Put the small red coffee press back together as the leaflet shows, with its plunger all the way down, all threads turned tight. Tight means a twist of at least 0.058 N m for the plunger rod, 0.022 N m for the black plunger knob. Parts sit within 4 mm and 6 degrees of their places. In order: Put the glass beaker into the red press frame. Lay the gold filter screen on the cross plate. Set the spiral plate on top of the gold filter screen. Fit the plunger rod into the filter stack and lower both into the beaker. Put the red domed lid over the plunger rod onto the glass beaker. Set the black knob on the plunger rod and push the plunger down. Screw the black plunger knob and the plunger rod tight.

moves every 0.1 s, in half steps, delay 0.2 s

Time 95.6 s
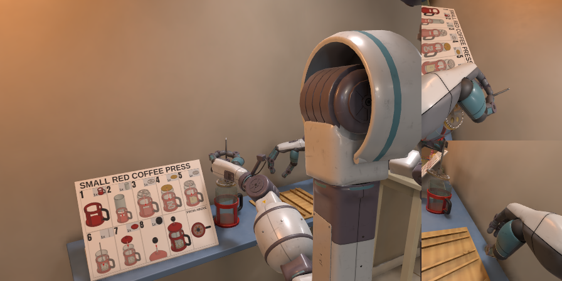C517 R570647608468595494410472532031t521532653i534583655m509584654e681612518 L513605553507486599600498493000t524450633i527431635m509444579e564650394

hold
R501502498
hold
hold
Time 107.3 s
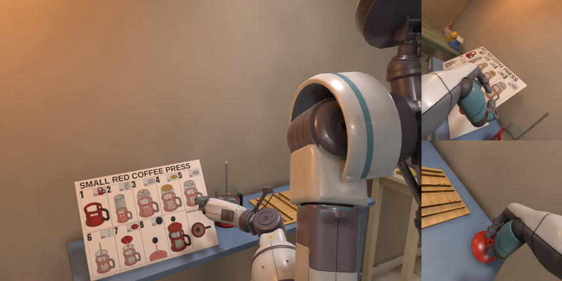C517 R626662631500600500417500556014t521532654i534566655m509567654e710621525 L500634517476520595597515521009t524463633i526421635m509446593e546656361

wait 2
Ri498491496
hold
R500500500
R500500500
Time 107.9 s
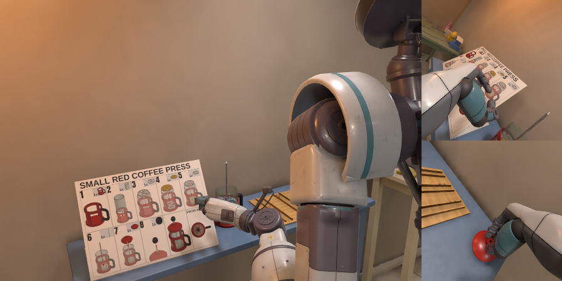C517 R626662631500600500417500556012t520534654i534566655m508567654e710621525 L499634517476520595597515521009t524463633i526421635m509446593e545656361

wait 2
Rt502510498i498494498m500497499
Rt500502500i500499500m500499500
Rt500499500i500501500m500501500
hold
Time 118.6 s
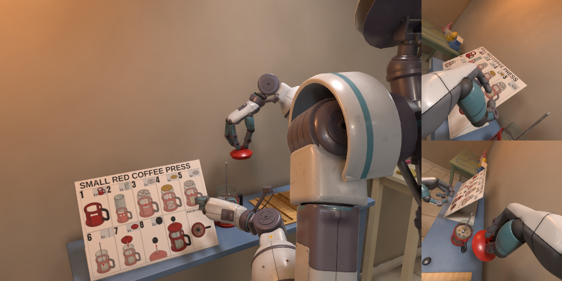C517 R522602573500600500401500484011t521536654i536567656m509568654e637601549 L499634517476520595597515521009t524463633i526421635m509446593e546656361

R463482480500492500500
R482490490
hold
hold
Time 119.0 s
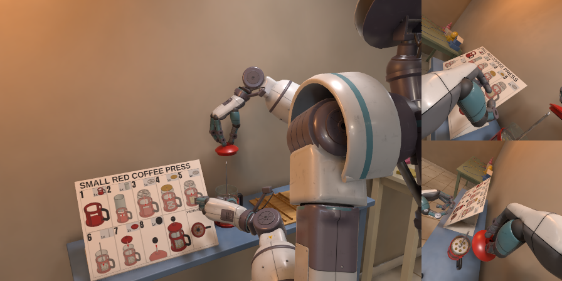C517 R511597567501600500403500477011t521536654i536567656m509568654e629597549 L499634517476520595597515521009t524463633i526421635m509446593e546656361

hold
hold
R500500478499500502500t504519495i496489496m499493497
R500500454
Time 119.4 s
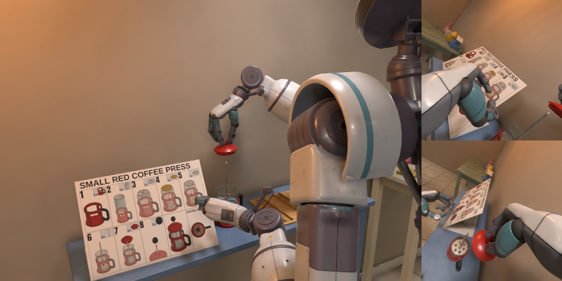C517 R511597567500600500403500477011t521536654i536567656m509568654e629597549 L500634517476520595597515521009t524463633i526421635m509446593e546656361

R501502431499500502500e510522491
R501506422498500504500e511528489
R500528444
R500548474
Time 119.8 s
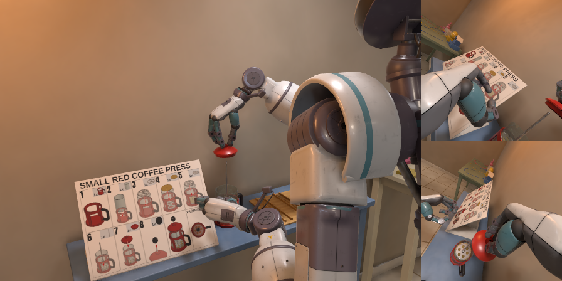C517 R511597557499600500403499477011t521536654i535567656m509567654e631602547 L499634517476520595597515521009t524463633i526421635m509446593e545656361

R501548494
R500540500
R498532499
R499526497
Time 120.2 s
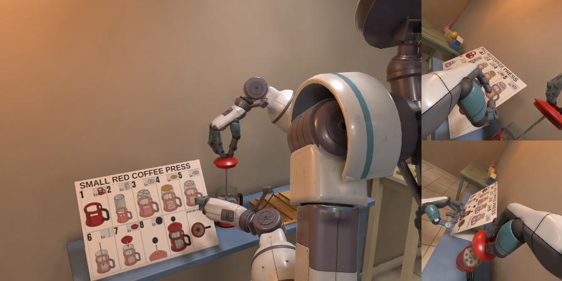C517 R511606551498600499403498477011t522536654i535567656m509567654e633608544 L499634517476520595597515521009t524463633i526421635m509446593e545656361

R501516498
hold
hold
hold
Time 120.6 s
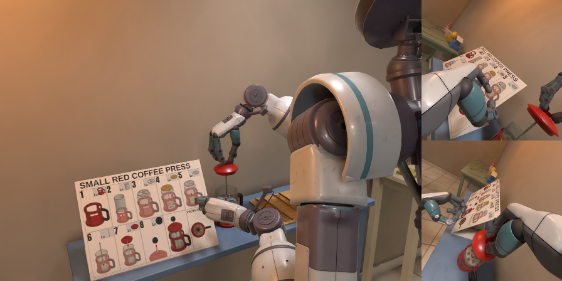C517 R511610551498600499403498477011t522536654i535567656m509567654e634610543 L499634517476520595597515521009t524463633i526421635m509446593e545656361

R502522501504500506500 L500500500
R504546502509500510500
R507566505512500514500
R507566505511500515500
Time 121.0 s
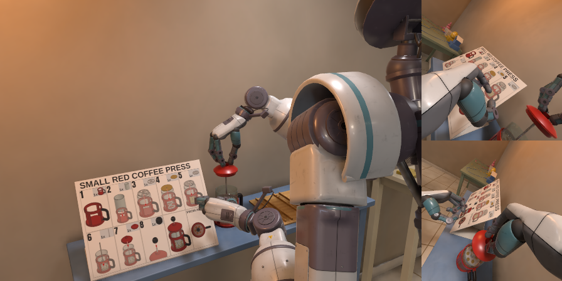C517 R511615551494600502403495477011t522536654i535567656m509567654e637614542 L499634517476520595597515521009t524463633i526421635m509446593e545656361

R506558502508500512500
R502542501
R498522499
R500514500t502519495
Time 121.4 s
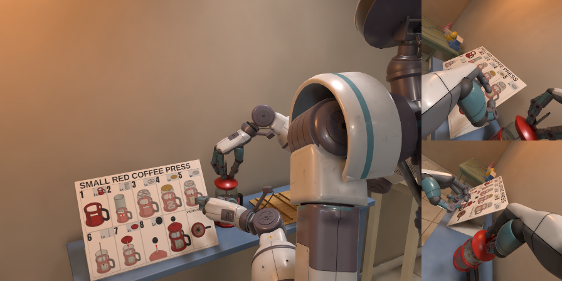C517 R512627552486599507404488476011t522536654i535567656m509567654e643622537 L500633517476520595597516521009t524463633i526421635m509446593e545656361

R503506499
R505504498
R505500498
R503502497499500497500
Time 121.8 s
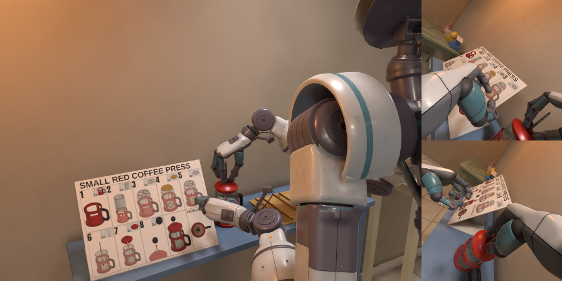C517 R512628552486599507404489476011t521536654i535567656m509567654e644623536 L499634517476520595597515521009t524463633i526421635m509446593e545656361

R497504501494500493500
R491508505491500490500
R491510507490500487500
R491508505492500488500
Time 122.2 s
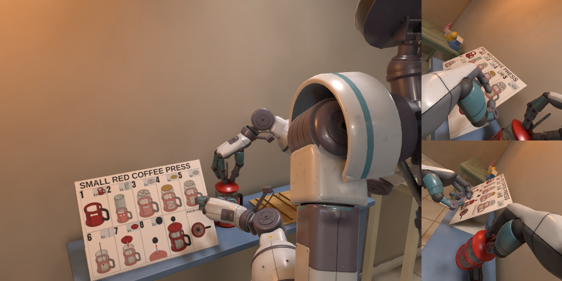C517 R512630552491599504403492477011t521536654i535567656m509567654e642622537 L500634517476520595597515521009t524463633i526421635m509446593e546656361

R494508504495500491500
R497510503496500494500
hold
hold
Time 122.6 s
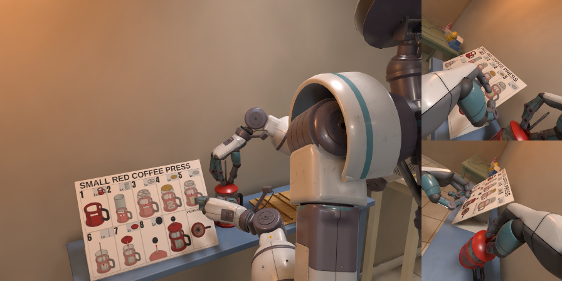C517 R511631553497600499403497477011t521536654i535567656m509567654e638619538 L499634517476520595597515521009t524463633i526421635m509446593e546656361

hold
R500502500
R500500500t501514497i498492497m500496498
Rt500505499i499497499m500499499
Rt500499500i500501500m500501500
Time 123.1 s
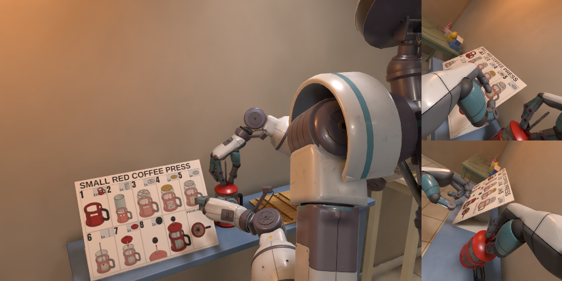C517 R511631553498600499403497477011t521536654i535567656m509567654e638619538 L500634517476520595597515521009t524463633i526421635m509446593e545656361

hold
Ri500501500m500501500
Rt500499500i500501500m500501500
Rt500497499i499503499m500504500
Rt500495499i500508499m500510501
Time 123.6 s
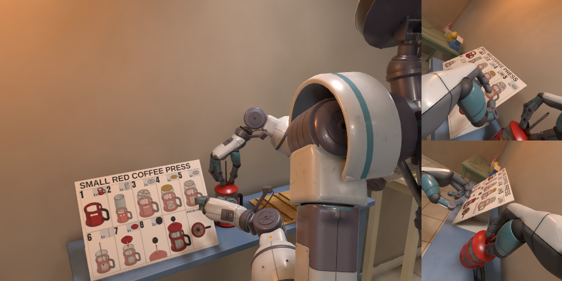C517 R511631553498600499403498477015t521533654i535569656m509569653e638619538 L499634517476520595597515521009t524463633i526421635m509446593e545656361

Rt500495499i500515498m500514501
Ri499514500m500512501
Rt500499500i499508500m500506500
Rt500502500
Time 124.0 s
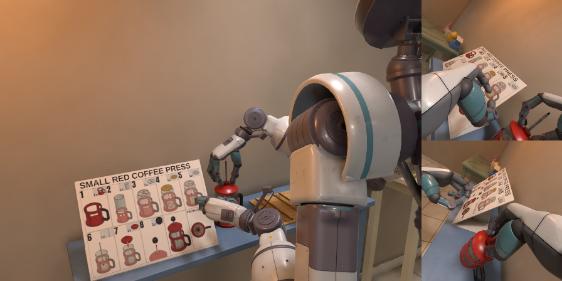C517 R511631553498600499403498477033t521528653i535582654m509582654e638619538 L499634517476520595597515521009t524463633i526421635m509446593e545656361

R500496500t500503500
R500480500t500503500i500499500
R500458500t500502500
R500430500
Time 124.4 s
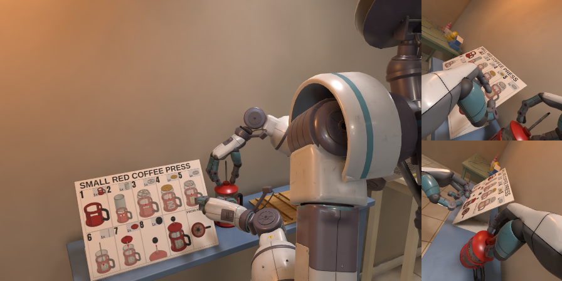C517 R511630553498600499403498477033t521531653i534584655m509583654e638619539 L499634517476520595597515521009t524463633i526421635m509446593e545656361

R500412500t500501500
R500400500
R505404498500504500500t500499500i500501500m500501500
R525428493500516500500t500499500
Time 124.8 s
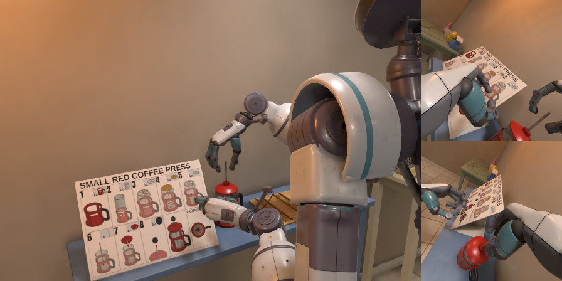C517 R511613553498600499403498477031t521532653i534583655m509583654e634611543 L499634517476520595597515521009t524463633i526421635m509446593e546656361

R547462487498528499500i500502500m500502500
R560490486498534499500t500499500
R561504485500536500500e562522498
R559516484501536498500t500499500i500501500m500501500e575504508
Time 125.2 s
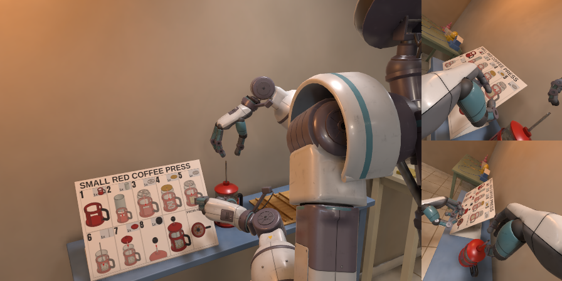C517 R519603550498600499400498494034t521531653i534585655m509585654e640610545 L499634517476520595597515521009t524463633i526421635m509446593e545656361

R556526485499536497500t500499500i500501500m500501500e577502507
R554540486499536497500t500498500i500502500m500502500e566520493
R552558485498534499500i500501500m500501500e558540477
R545576486499534497500i500502500m500502500
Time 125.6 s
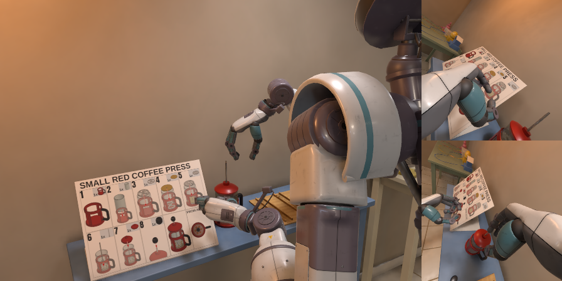C517 R531608547498600500402498521036t521530653i534586655m509586654e655613545 L500634517476520595597515521009t524463633i526421635m509446593e545656361

R540588489501532498500i500501500
R535596489501530498500t501498500i500502500m500502500
R534598491501530498500i500501500m500501500
R534598491501530498500t500498500i500501500m500501500
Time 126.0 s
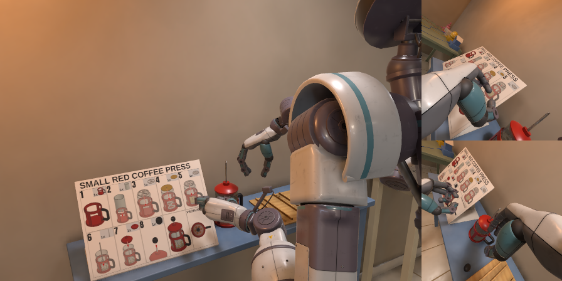C517 R540626545499600500410499544039t521528653i534588655m509588654e666624537 L499634517476520595597515521009t524463633i526421635m509446593e545656361

R534598491501532498500i500501500m500501500
R533592490500530500500t500499500
R530584491501526498500t500499500i500501500m500501500
R522564494501520498500t500499500m500501500e523526466
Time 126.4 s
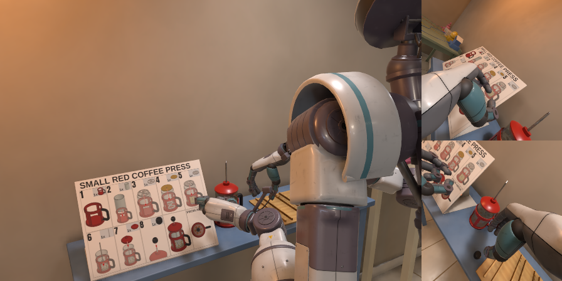C517 R547646543499600500422499563042t521527653i534589655m509590654e675635525 L499634517476520595597515521009t524463633i526421635m509446593e545656361

R513542495501514498500
R507522499
hold
hold
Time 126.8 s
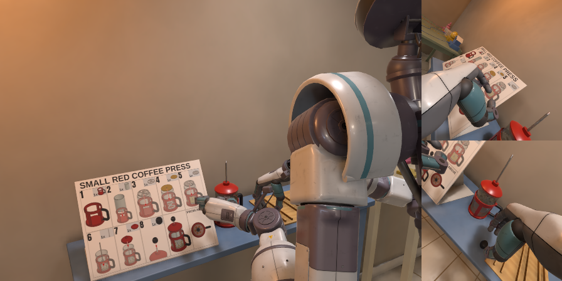C517 R551656542500600500430500571044t521526653i534590655m509590654e678640520 L499634517476520595597515521009t524463633i526421635m509446593e545656361

hold
R497516501
R497532503
R497546503
R498548504
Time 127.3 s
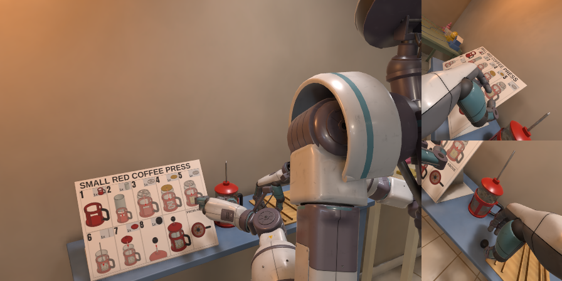C517 R550659542500600500430500571044t521526653i534590655m509590654e679640519 L499634517476520595597515521009t524463633i526421635m509446593e546656361

R499542502
R500530500
R500516500
hold
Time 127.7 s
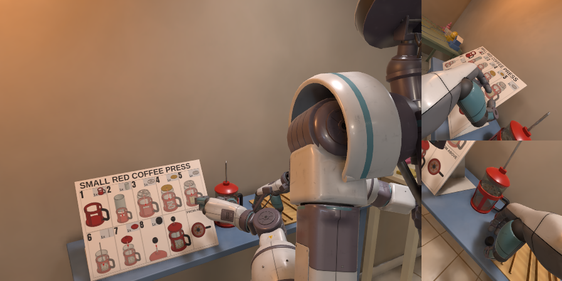C517 R550668543500600500430500571044t521526653i534590655m509590654e680643515 L500634517476520595597515521009t524463633i526421635m509446593e545656361

R500500500
hold
Rt500502500i500497500m500499500
Rt500505500i500494500m500495500
Rt500505500i500494500
Rt500505500i500494500m500495500
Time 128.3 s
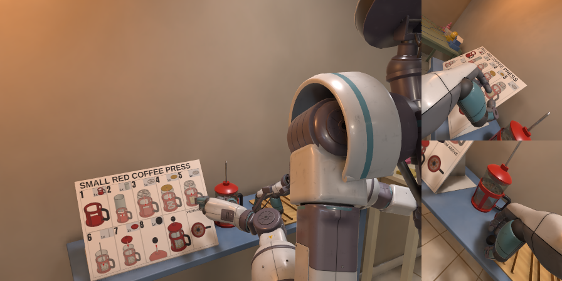C517 R550669543500600500430500571042t521527653i534589655m509590654e680643515 L499634517476520595597515521009t524463633i526421635m509446593e545656361

Rt500504500i500494500m500495500
Rt500504500i500494500m500495500
Rt500504500i500494500m500495500
Rt500504500i500494500m500495500
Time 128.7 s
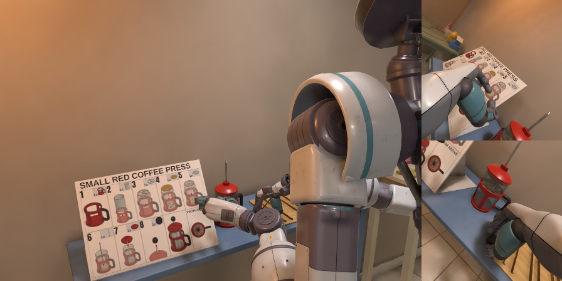C517 R550669543500600500430500571029t522533653i534581655m509583654e680643515 L499634517476520595597515521009t524463633i526421635m509446593e545656361

Rt500505500i500494500m500495500
Rt500499500i500499499m500495500
Rm500498500
Rt501508498i499494498m500498499
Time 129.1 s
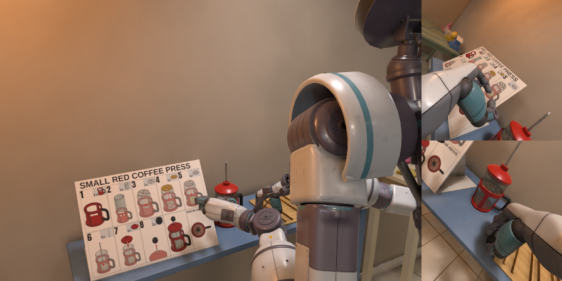C517 R550668543500600500430500571021t521535654i534576656m509578655e680643515 L499634517476520595597515521009t524463633i526421635m509446593e545656361

Rt501516496i498492498m500497498
Rt501516496m500496498
Ri499492498
Ri499492498m500495498
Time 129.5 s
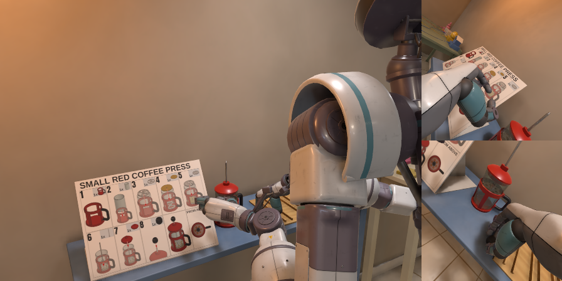C517 R550668543500600500430500571019t521536653i534575655m509577654e680643515 L499634517476520595597515521009t524463633i526421635m509446593e546656361

Rt502513497
hold
hold
R500482500
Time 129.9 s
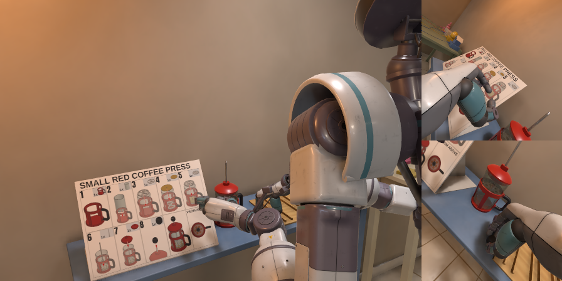C517 R550668543500600500430500571019t521537653i534574655m509577654e680643515 L499634517476520595597515521009t524463633i526421635m509446593e545656361

R499460502e494486519
R492436503499494502500t502514497e487476531
R487424505500488500500e481470540
R477412508500478500500m499494498e473462549
R472408510498470499500e469454557
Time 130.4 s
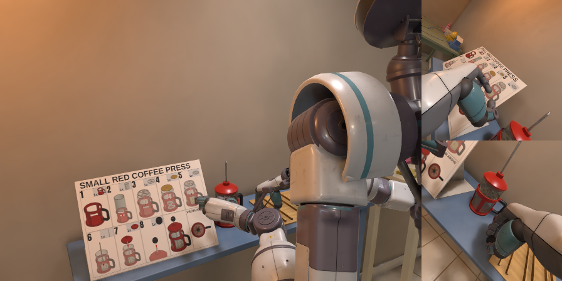C517 R549659543500600500428500569019t521537653i534575655m509577654e678639521 L500634517476520595597516521009t524463633i526421635m509446593e546656361

R469406511498466499500e466448559
R467406512500466500500t502516495i498490497m500493497
R467406512499466502500t502518495m500492497
R469406511497464501500
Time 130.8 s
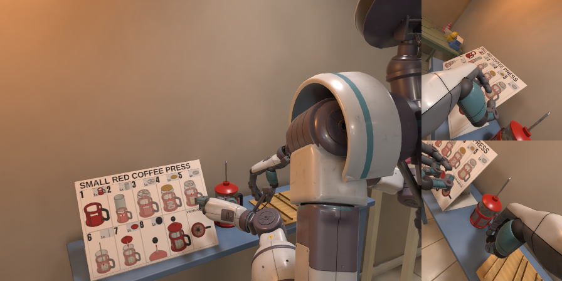C517 R543640545500600500415500552018t521537653i534575655m508577654e671628533 L499634517476520595597515521009t524463633i526421635m509446593e546656361

R469408511498464499500
R466410514500466500500
R459420515500466500500
R452428516499466502500
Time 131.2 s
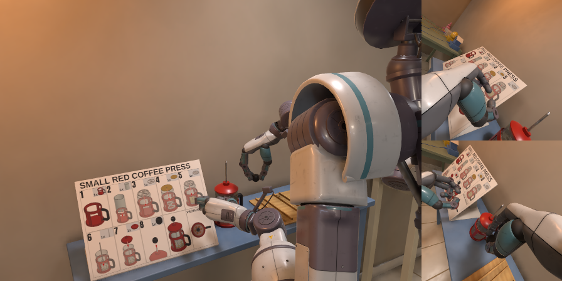C517 R537620547500600500404500528018t521537653i534575655m509577654e662616543 L500634517476520595597516521009t524463633i526421635m509446593e546656361

R444444520497466501500
R437456521500466500500
R432470523500468500500
R432482523499470502500
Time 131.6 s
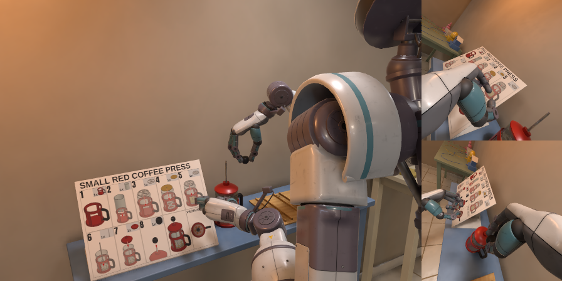C517 R526606551500600500400500503018t521537653i534575655m509577654e648606548 L500634517476520595597516521009t524463633i526421635m509446593e546656361

R446494520499478502500
R461498514502486501500
R482500506
R495498502
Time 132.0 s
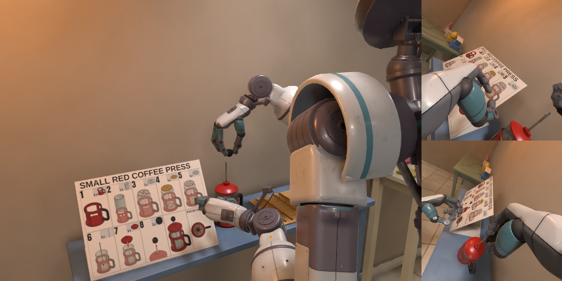C517 R513603555500600499401500484018t521537653i534575655m509577654e636600550 L499634517476520595597515521009t524463633i526421635m509446593e546656361

R500498500499500502500t501515496i498491497m500493497
Rt501512497i498492498m500495498
hold
hold
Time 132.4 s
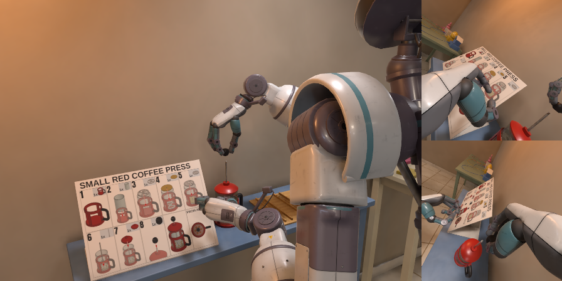C517 R512602556500600500402500482018t521537653i534575655m509577654e636599549 L500634517476520595597515521009t524463633i526421635m509446593e546656361

Lt501504505i499495507m500500505
Lt501516515i499480517m499497523
Lt502536520i501462519m497473550
Lt499539514i503461510m497434554
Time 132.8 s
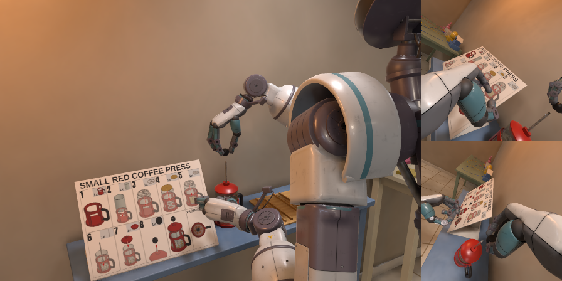C517 R511602556500600500402500482018t521537653i534575655m509577654e636600549 L499634517476520595597515521013t524465636i525418640m509446596e545656361

Lt498531505i505471501m498436537
Lt496517499i504486498m500455512
Lt497510498m501478500
hold
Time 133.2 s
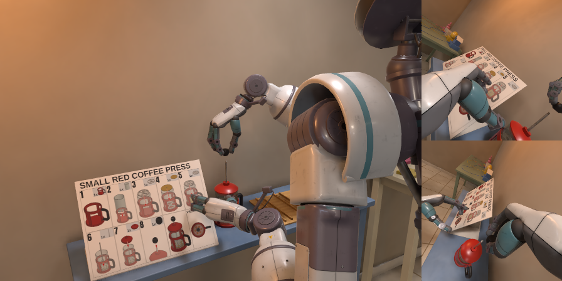C517 R511602556500600500402500482018t521537653i534575655m509577654e636600549 L499634517476520595597515521108t523507654i528373654m505385655e545656361

hold
R502504490 Lt500501500m500498500
R502508479
R502512479
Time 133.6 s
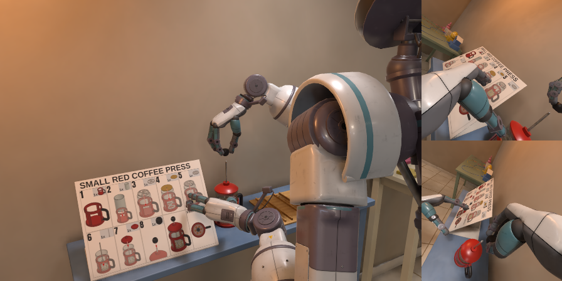C517 R512603556500600500402500482018t521537653i534575655m509577654e636600549 L499634517476520595597515521119t521514652i530372654m506370654e545656361

R502514486
R501510492
hold
R500500500
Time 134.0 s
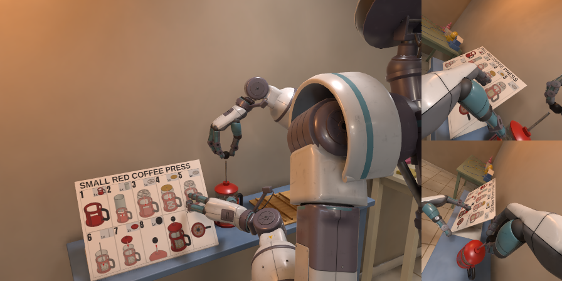C517 R512605552500600500402500482018t521537653i534575655m509577654e637602548 L499634517476520595597515521119t521514652i530372654m506370654e545656361

hold
hold
R499502502501500498500
R499506502
R500506500
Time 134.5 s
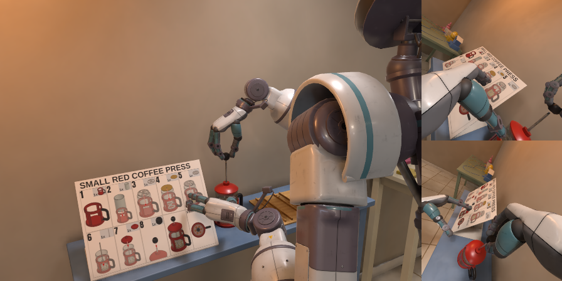C517 R512605552500600500402500482018t521537653i534575655m509577654e637602548 L499634517476520595597515521119t521514652i530372654m506370654e545656361

R500506500
R500504500
R500506500
R500506500
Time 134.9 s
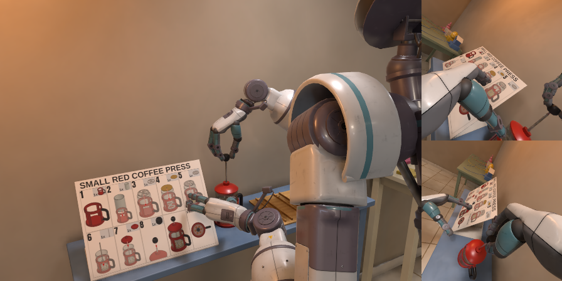C517 R512606552500600500402500482018t521537653i534575655m509577654e637602548 L499634517476520595597515521119t521514652i530372654m506370654e545656361

R500506500
R500506500
R500504500
Rt502514496i498491497m500494497
